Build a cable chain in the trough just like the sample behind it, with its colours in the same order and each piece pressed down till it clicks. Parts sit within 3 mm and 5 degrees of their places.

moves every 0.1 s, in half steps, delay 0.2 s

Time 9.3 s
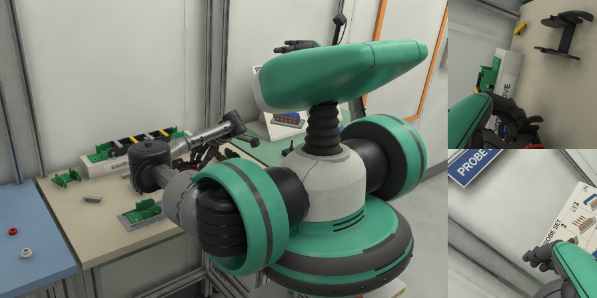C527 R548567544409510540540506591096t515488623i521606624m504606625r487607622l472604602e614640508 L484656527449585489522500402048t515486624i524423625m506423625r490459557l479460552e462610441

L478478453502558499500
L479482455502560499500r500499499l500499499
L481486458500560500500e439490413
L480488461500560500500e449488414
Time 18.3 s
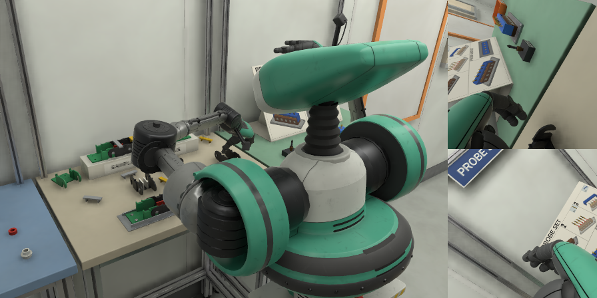C527 R548567544409510540540506591096t515488623i521606624m504606625r487607622l472604602e613640508 L516654549469584544419500442072t515497624i524410626m506410626r490460566l479461560e467601445

L494516506
L487532510
L485538513500498500500
L487532514
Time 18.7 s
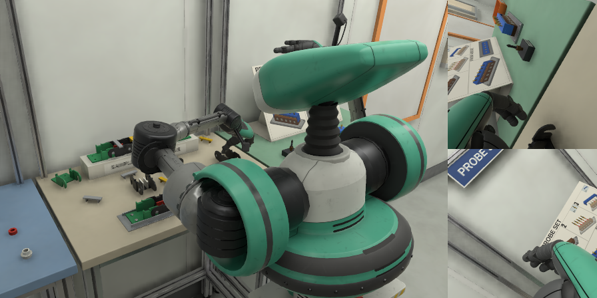C527 R548567544409510540540506591096t515488623i521606624m504606625r487607622l472604602e613640508 L515656550469584544419500442072t515497624i524410626m506410626r490460566l479461560e467603445

L491524512
L493518508
hold
L499502503
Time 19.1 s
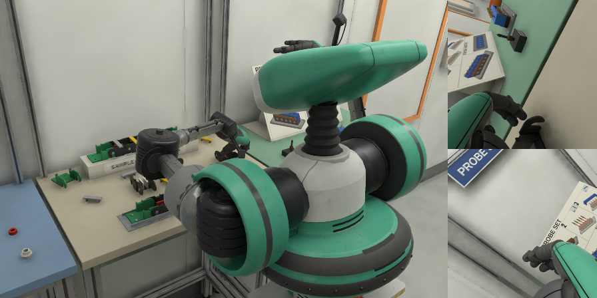C527 R548567544409510540540506591096t515488623i521606624m504606625r487607622l472604602e613640508 L512662553469584544419500441072t515497624i524410626m506410626r490460566l479461560e469607446

hold
hold
hold
hold
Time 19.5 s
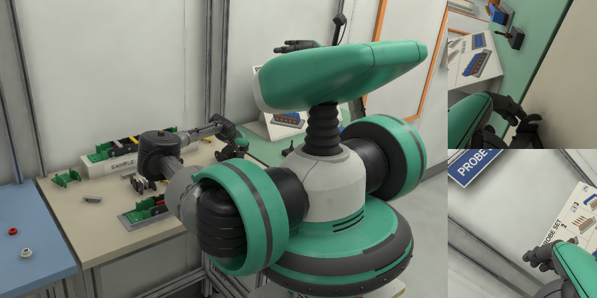C527 R548567544409510540540506591096t515488623i521606624m504606625r487607622l472604602e613640508 L512663553468584544419500441072t515497624i524410626m506410626r490460566l479461560e469607446

hold
L502498499
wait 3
Lt500494500i500504500m500505500
Lt500488500i500510500m500511500
Lt500488500i500510500m500512500
Lt500489500i500511500m500512500
Lt500501500i500502500m500501500
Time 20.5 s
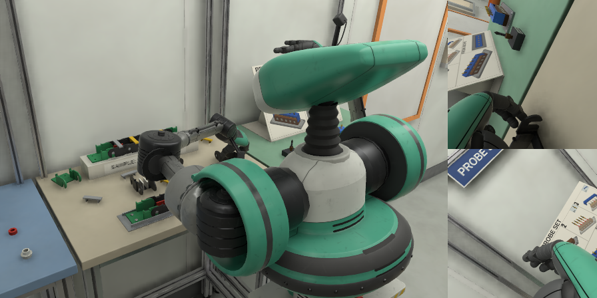C527 R548567544409510540540506591096t515488623i521606624m504606625r487607622l472604602e613640508 L512663553468584544419500441056t515488624i524417626m506418626r490460566l479461560e469607446

Lt501491499i500503499m500504498r500500499l500500499
Lt502478497i499507499m500509497r500500497l501500497
Lt502470494i499512498m500513496
Lt502472494r500500497l501499497
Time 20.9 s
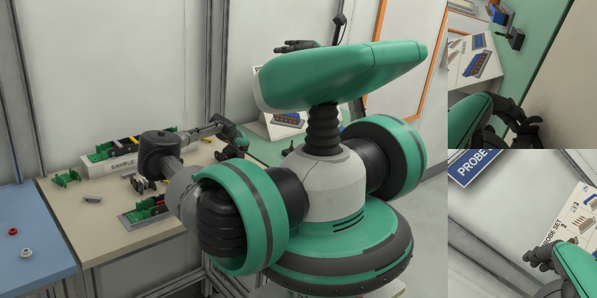C527 R548567544409510540540506591096t515488623i521606624m504606625r487607622l472604602e613640508 L512663553468584544419500441050t515486624i524421625m506421625r490460566l478461559e469607446

Lt502471493i499516498m500516496r500500497
Lr500500497l500500498
Lr500500497l500500498
hold
L497488495m499516496r500499497l500499498
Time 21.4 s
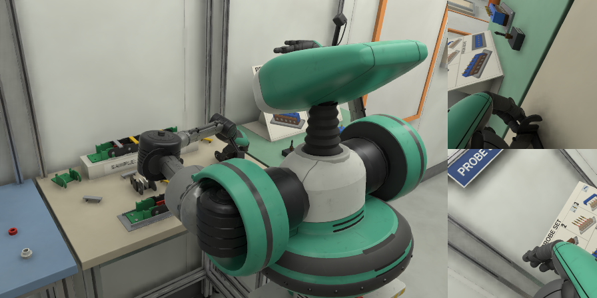C527 R548567544409510540540506591096t515488623i521606624m504606625r487607622l472604602e613640508 L512663553468584544419500441048t515485625i524421626m507421625r490460560l479460555e469607446

L494468490
L481454471501508502500e464472477
L466454448500522500500r499499498l500499498e437476455
L452462428500538500500
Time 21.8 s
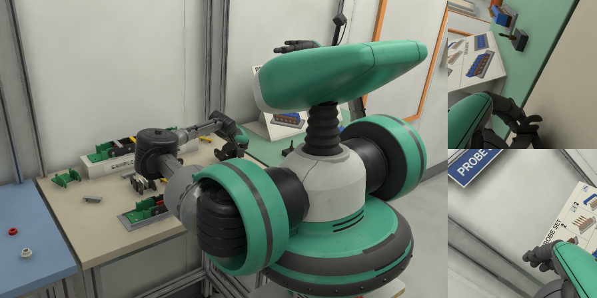C527 R548567544409510540540506591096t515488623i521606624m504606625r487607622l472604602e613640508 L511658550469584545418500443048t516485625i524422626m506422625r490459558l479460553e465604444

L443470417500550500500
L441478416502556499500r500498499
L444482422501560497500
L448488426499560498500e467532454
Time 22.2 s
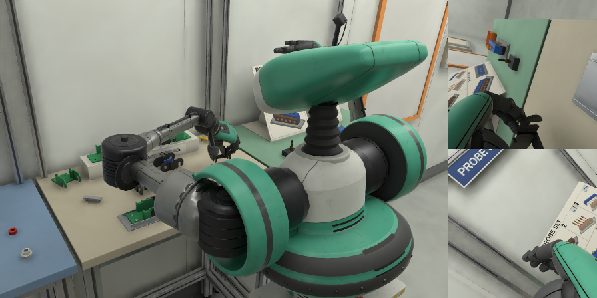C527 R548567544409510539540506591096t515488623i521606624m504606625r487607622l472604602e613640508 L501651535485584553404500472048t516485625i524422626m506422625r490458556l478459551e449606429

L451490431498560501500e478522462
L452492433500562500500e486516476
L454492432500562500500
L451494431497560499500
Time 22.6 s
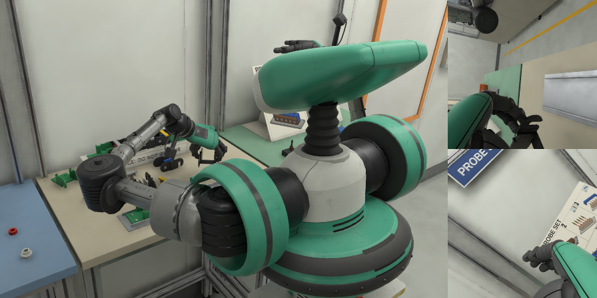C527 R548567544409510540540506591096t515488623i521606624m504606625r487607622l472604602e614640508 L491649519509584554401500516048t516485625i524422626m506422625r490457556l478459551e444612420

L450496429498560501500
L448498426498560501500
L446500422498560501500e496492493
L447502424498554501500e493490488
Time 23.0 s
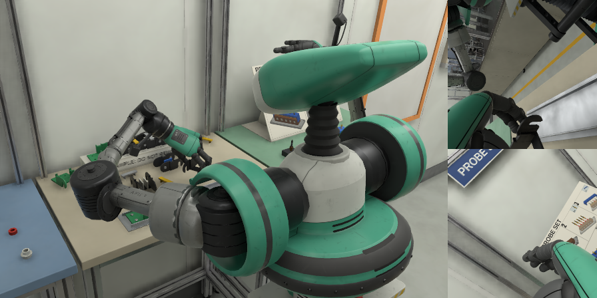C527 R548567544409510540540506591096t515488623i521606624m504606625r487607622l472604602e613640509 L482648504530584545417500556048t516485625i524422626m506422625r490457556l478459551e442613418

L452506428498546501500e491496480
L461516439498532501500e490504483
L472524459497520499500e493506483
L484522477
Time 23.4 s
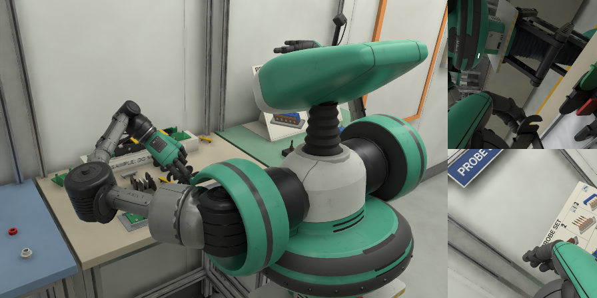C527 R548567544409510540540506591096t515488623i521606624m504606625r487607622l472604602e613640508 L473649489543584533439500579048t516485625i524422626m506422625r490457556l478459551e440613414

L495512491498504501500
hold
hold
hold
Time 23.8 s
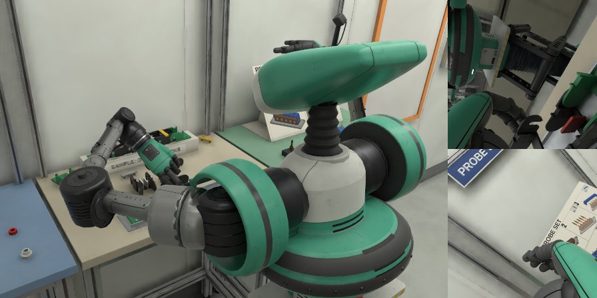C527 R548567544409510540540506591096t515488623i521606624m504606625r487607622l472604602e613640509 L471652486544585530443501582048t516485625i524422626m506422625r490457556l478459551e440613413

L499502498t501470492
L496506498499500503500
L497512499
L500512500
L502516499
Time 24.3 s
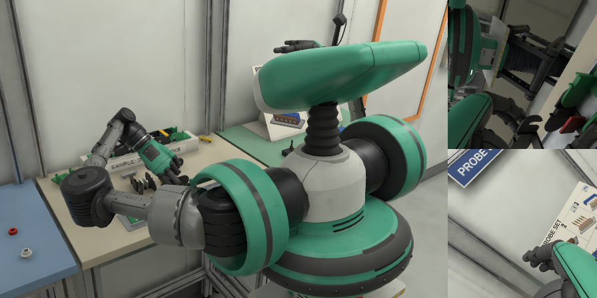C527 R548567544409510540540506591096t515488623i521606624m504606625r487607622l472604602e613640509 L470653486543585529443501582048t515485624i524422626m506422625r490457556l478459551e440613413

L500518500
L500520500
L500522500
L500522500
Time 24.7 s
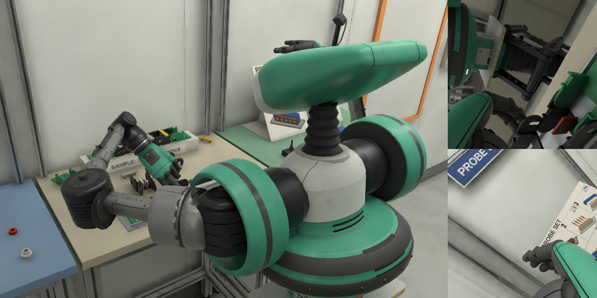C527 R548567544409510540540506591096t515488623i521606624m504606625r487607622l472604602e613640509 L470657486543585529443501582048t515485624i524422626m506422625r490457556l478459551e440615413

L500518500
L502516499
L501516497
L500514500
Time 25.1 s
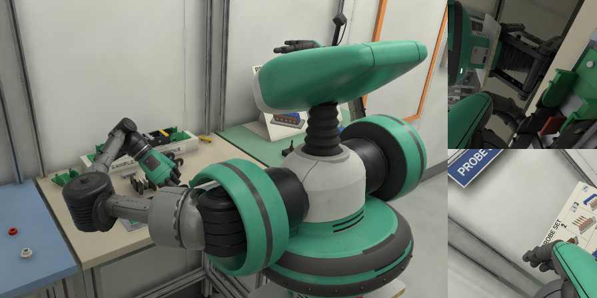C527 R548567544409510540540506591096t515488623i521606624m504606625r487607622l472604602e613640509 L470661486543585529443501582048t515485624i524422626m506422625r490457556l478459551e440617413

L500512500
L500510500
hold
hold
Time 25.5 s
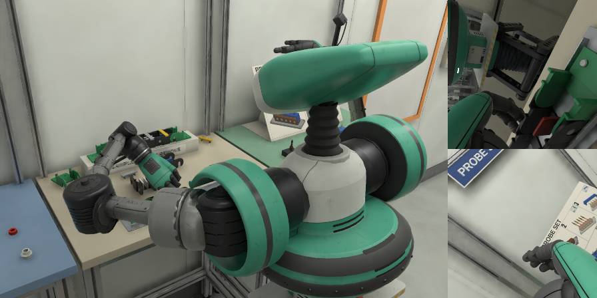C527 R548567544409510540540506591096t515488623i521606624m504606625r487607622l472604602e613640508 L470663486543585529443501582048t514485624i523422626m506422625r490457556l478459551e440618413

L500504500
L500498500t504470493i499514497
L500494500
L500492500
hold
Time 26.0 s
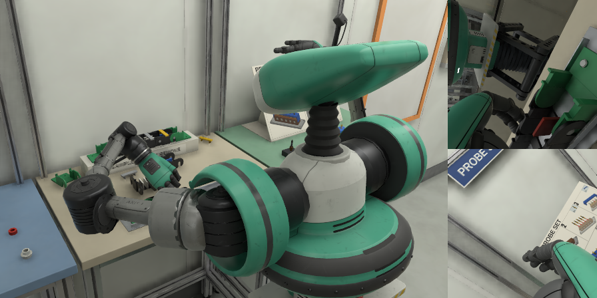C527 R548567544409510540540506591096t515488623i521606624m504606625r487607622l472604602e613640508 L470663486543585529443501582048t514485624i523422626m506422625r490457556l478459551e440618413

hold
L500498500t502477496i499511499m500511498
L499500498t500492499i500504499m500504499
L499500498t500501500i500499500m500499500
Lt500501500i500499500m500499500
Lt500501500i500498500m500498500
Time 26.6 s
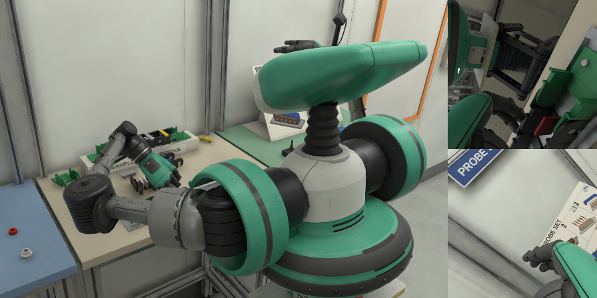C527 R548567544409510540540506591096t515488623i521606624m504606625r487607622l472604602e613640509 L470663486543585529443501582050t515486624i524421625m506421626r490457556l478459551e440618413

Lt500502500i500498500m500498500
Lt500506500i500495500m500495500r500501501l500501501
Lt500509500i500491500m500491500r500501502l501502503
Lt500506500i500494500m500493500r500502506l501502505
Lm500497500r500501504
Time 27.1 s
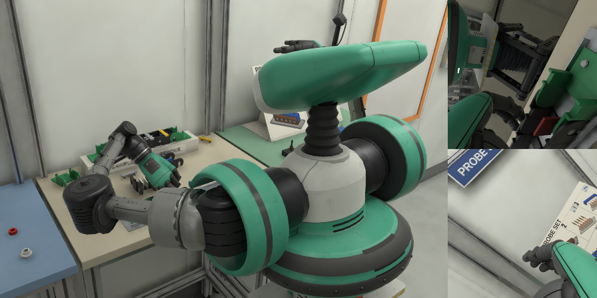C527 R548567544409510540540506591096t515488623i521606624m504606625r487607622l472604602e613640508 L470663486543585529443501582064t515493624i524414625m506414626r490458557l478460552e440618412

L500494500t500502500i500498500m500498500r500501506
L498472504t500501500r500501505l500500503e499484503
L491454508500492500500r500501503e497476502
L481454515500474500500r500500502e491480489
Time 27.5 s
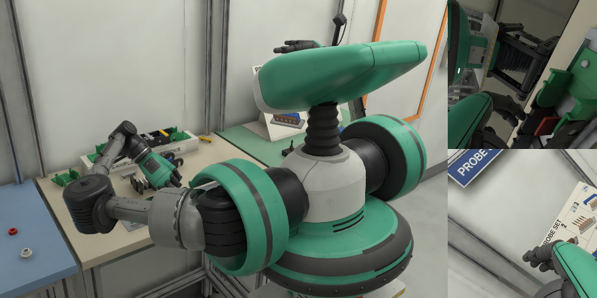C527 R548567544409510540540506591096t515488623i521606624m504606625r487607622l472604602e613640508 L470660486543585529443501582072t515497624i524410625m506410626r490460564l479461557e440617413

L475464521500456500500l500500502e486488476
L472474523500446500500e484492463
L472480523499440498500
L473484522499438498500
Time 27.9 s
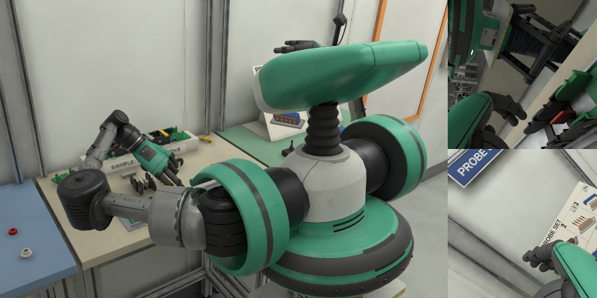C527 R548567544409510540540506591096t515488623i521606624m504606625r487607622l472604602e613640508 L465653491533586540423500563072t515497624i524410625m506410626r490460566l478461559e438613408

L476488523500438500500
L476492523500438500500
L476494523500438500500e489492456
L477496525500438500500e491488459
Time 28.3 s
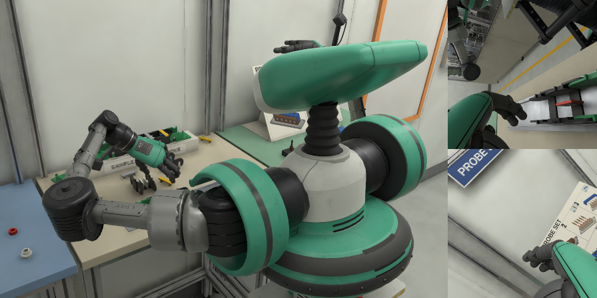C527 R548567544409510540540506591096t515488623i521606624m504606625r487607622l472604602e614640508 L459650496512586550403500523072t515497624i524410625m506410626r490460566l478461560e435613399

L475496526500438500500e493486467
L474500527500438500500
L473500529502440499500
L473506529503446501500
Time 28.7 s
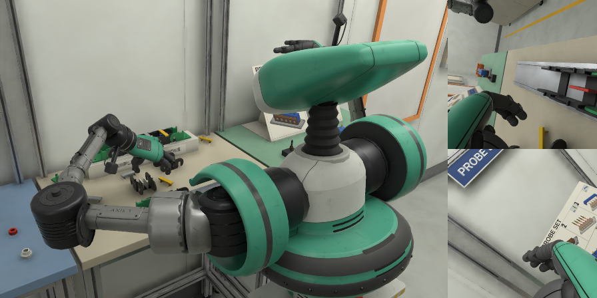C527 R548567544409510540540506591096t515488623i521606624m504606625r487607622l472604602e613640508 L454650501492586550401500483072t515497624i524410625m506410626r490460566l478461560e434611394

L476512527501456502500
L481522520500472500500
L489526513500484500500
L494518506
